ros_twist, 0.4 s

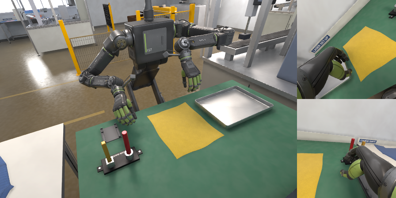R 477 -322 91, 58 27 -77, 77 -49 41, 40, tips 15 20 124, 21 74 125, 4 75 126, -13 75 122, -28 76 110. L 441 7 140, 1 0 -100, -99 10 -1, 32, tips 16 -26 123, 21 -71 125, 4 -75 125, -12 -75 122, -28 -77 109. Base. Camera 1005 -454 571, -76 31 -57, 42 90 -7

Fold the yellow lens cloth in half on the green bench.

right_twist: {linear: {x: -0.073, y: 0.156, z: -0.021}, angular: {x: -0.58, y: 0.62, z: 0.72}}
right_gripper: {position: 0.040}
right_thumb: {thumb_x: 0.000, thumb_y: 0.000, thumb_z: 0.000}
right_index: {index_x: 0.000, index_y: 0.000, index_z: 0.000}
right_middle: {middle_x: 0.000, middle_y: 0.000, middle_z: 0.000}
right_ring: {ring_x: 0.000, ring_y: 0.000, ring_z: 0.000}
right_little: {little_x: 0.000, little_y: 0.000, little_z: 0.000}
left_twist: {linear: {x: -0.038, y: 0.005, z: -0.132}, angular: {x: 0.00, y: -0.01, z: -0.08}}
left_gripper: {position: 0.041}
left_thumb: {thumb_x: -0.001, thumb_y: 0.017, thumb_z: 0.003}
left_index: {index_x: 0.000, index_y: -0.006, index_z: 0.001}
left_middle: {middle_x: 0.000, middle_y: 0.000, middle_z: 0.000}
left_ring: {ring_x: 0.000, ring_y: 0.000, ring_z: 0.000}
left_little: {little_x: 0.000, little_y: 0.000, little_z: 0.000}
cmd_vel: {linear: {x: 0.000, y: 0.000}, angular: {z: 0.000}}
